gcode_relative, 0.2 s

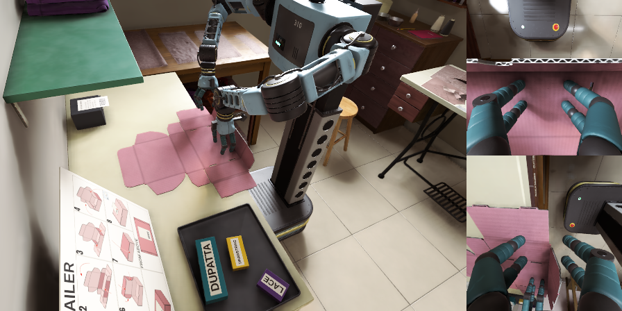R 330 -202 838, 13 33 -93, -99 -1 -14, 55, tips 19 -36 131, 19 35 131, -19 35 131, -19 -36 131. L 359 35 817, 0 0 -100, 0 100 0, 56, tips 19 36 131, 19 -36 131, -19 -36 131, -19 36 131. Base. Camera 690 719 1517, -35 -62 -71, -90 42 7

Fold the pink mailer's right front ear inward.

T1 G91 G1 X32.1 Y13.6 Z9.7 A0.0 B2.5 C-0.1 S55.3
T2 G91 G1 X0.7 Y0.2 Z-1.0 A0.0 B0.0 C0.0 S55.8
